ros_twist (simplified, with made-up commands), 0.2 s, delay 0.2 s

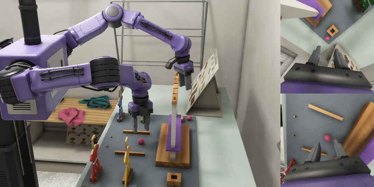R 449 51 90, 0 0 -100, 90 43 0, 44. L 653 272 205, 14 7 -99, -49 87 -1, 44. Base. Camera 521 -1157 740, -5 93 -37, 100 5 -1

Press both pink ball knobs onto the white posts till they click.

right_twist: {linear: {x: 0.000, y: 0.000, z: 0.000}, angular: {x: 0.00, y: 0.00, z: 0.00}}
right_gripper: {position: 0.044}
left_twist: {linear: {x: 0.026, y: 0.016, z: -0.165}, angular: {x: 0.02, y: 0.00, z: 0.00}}
left_gripper: {position: 0.044}
cmd_vel: {linear: {x: 0.000, y: 0.000}, angular: {z: 0.00}}
